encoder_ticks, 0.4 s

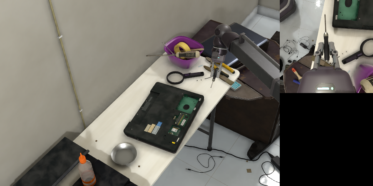R joints -17 223 256 25 -112 50, 878 326 103, -47 27 -84, 49 87 0, 14. Torso joints 327. Camera -341 764 1292, 70 -5 -71, -14 -99 -7
1859,223,256,2329,775,2622,14,327

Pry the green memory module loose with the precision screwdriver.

1780,212,244,2234,863,2624,0,328
